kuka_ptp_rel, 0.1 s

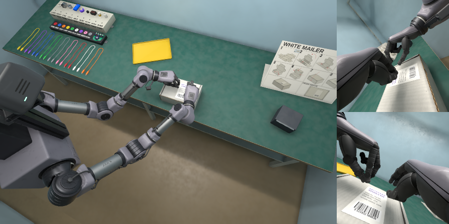R joints 42 -7 63 58 -47 -51, 752 -28 137, 44 57 -70, 60 39 70, 19, tips 14 29 124, 22 63 125, 5 63 125, -11 40 66, -27 37 60. L joints 35 -15 80 25 -60 -38, 701 27 131, 39 -31 -87, -67 55 -50, 0, tips 15 -44 123, 21 -51 126, 5 -49 125, -12 -41 60, -27 -39 55. Torso joints 469. Base. Camera 410 -473 1109, 14 37 -92, 82 -57 -10

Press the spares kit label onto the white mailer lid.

R: PTP_REL {A1 -0.60, A2 0.36, A3 1.47, A4 -0.30, A5 -0.66, A6 0.86}
R: GRIP(20.1)
R: SET_thumb({thumb_x 0.2, thumb_y -2.6, thumb_z 0.1})
R: SET_index({index_x 0.0, index_y 2.5, index_z -0.3})
R: SET_middle({middle_x 0.0, middle_y 2.0, middle_z 0.7})
L: PTP_REL {A1 -0.67, A2 0.09, A3 1.83, A4 -0.12, A5 -1.15, A6 0.38}
L: SET_thumb({thumb_x 0.0, thumb_y 1.0, thumb_z 0.0})
L: SET_index({index_x 0.0, index_y -2.0, index_z 0.5})
L: SET_middle({middle_x 0.0, middle_y -1.7, middle_z 0.5})
L: SET_ring({ring_x 0.0, ring_y 0.0, ring_z 1.2})
